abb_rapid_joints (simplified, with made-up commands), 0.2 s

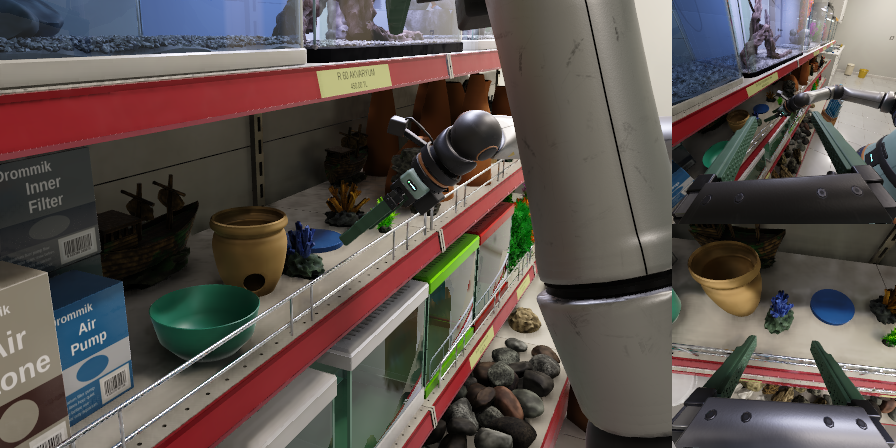R joints 81 18 -78 87 -142 78 67, 630 -47 83, 74 3 -67, 4 -100 0, 80. L joints 60 57 6 102 -62 90 -5, 394 265 385, 43 -86 -26, -87 -47 12, 80. Torso joints 248. Camera 218 785 369, 46 -84 -29, -88 -48 0
T_ROB_R: MoveAbsJ [81.1,18.3,-78.4,86.9,-142.2,77.5,66.6], v10, fine, tool0;
T_ROB_R: g_MoveTo 80.0;
T_ROB_L: MoveAbsJ [59.9,57.3,6.1,102.5,-62.2,90.1,-5.4], v10, fine, tool0;
T_ROB_L: g_MoveTo 80.0;
Set_torso [247.9];

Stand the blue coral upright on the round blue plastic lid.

T_ROB_R: MoveAbsJ [81.0,11.8,-78.7,70.7,-141.2,70.1,60.2], v400, fine, tool0;
T_ROB_L: MoveAbsJ [59.8,57.3,6.2,102.5,-62.2,90.2,-5.5], v10, fine, tool0;
